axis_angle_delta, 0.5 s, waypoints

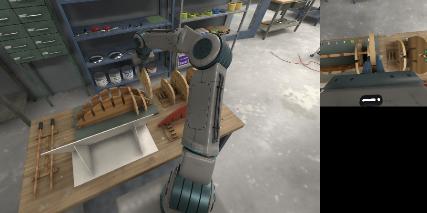R 711 -89 1119, 35 0 -94, 1 -100 0, 12. Base. Camera -4 118 1610, 62 -28 -74, -41 -91 0

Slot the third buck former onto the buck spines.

position: -0.5 15.1 3.3; rotation: 0.58 -0.16 0.80 0.1; gripper: 0.0
base: 0.0 0.0 0.0
